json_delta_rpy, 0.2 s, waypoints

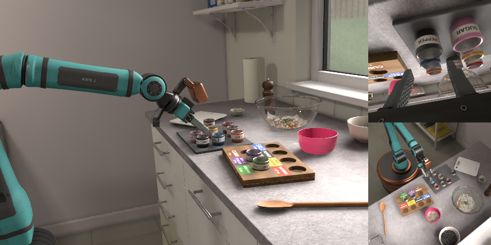R 626 -175 79, 68 -21 -71, 30 96 0, 54. Camera -75 -1156 410, 52 81 -25, 83 -56 -7

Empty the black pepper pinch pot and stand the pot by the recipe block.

{"arm": {"position": {"x": 0.5, "y": 2.0, "z": -1.5}, "rotation": {"roll": 0.3, "pitch": 0.0, "yaw": -0.2}}}
